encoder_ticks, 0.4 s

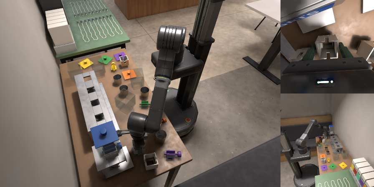R joints -52 68 51 0 61 64, 523 489 58, 0 0 -100, -21 -98 0, 72. Torso joints 475. Base. Camera 652 853 912, -24 -61 -76, -92 39 -1
1456,2821,2633,2050,2739,2779,72,475,0,0,2048

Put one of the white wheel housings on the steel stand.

1456,2821,2633,2050,2739,2779,47,475,0,0,2048
